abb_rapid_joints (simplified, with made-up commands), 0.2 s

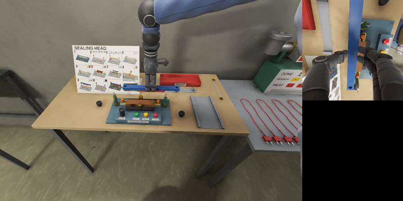R joints 119 23 -115 107 -70 22 -1, 722 -49 128, -1 0 -100, -99 11 1, 22, tips 0 -22 176, 15 22 177, -15 22 178. Torso joints 605. Base. Head -4 43. Camera 139 -10 575, 72 -5 -69, -7 -100 0
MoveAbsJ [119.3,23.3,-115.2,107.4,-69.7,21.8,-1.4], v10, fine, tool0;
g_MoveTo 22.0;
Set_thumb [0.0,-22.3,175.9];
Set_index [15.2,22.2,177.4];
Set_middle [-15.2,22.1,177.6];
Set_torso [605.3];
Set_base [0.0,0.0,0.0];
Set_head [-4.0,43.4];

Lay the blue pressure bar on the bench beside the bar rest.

MoveAbsJ [118.6,26.0,-118.0,106.3,-68.9,20.3,-5.6], v300, fine, tool0;
g_MoveTo 7.2;
Set_thumb [0.0,-0.8,166.8];
Set_index [15.2,4.3,170.6];
Set_middle [-15.2,3.3,170.7];
Set_torso [604.4];
